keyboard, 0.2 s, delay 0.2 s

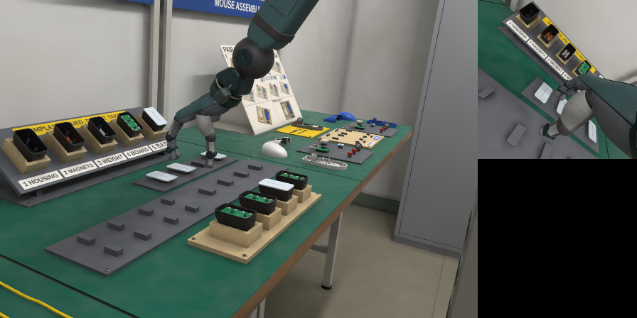R -76 250 861, 0 100 0, -87 0 50, 69, tips 15 5 124, 23 89 126, 7 89 125. Base. Camera 310, 2 28 96, 100 -8 0

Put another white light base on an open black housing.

> a14 f3 w9 x1
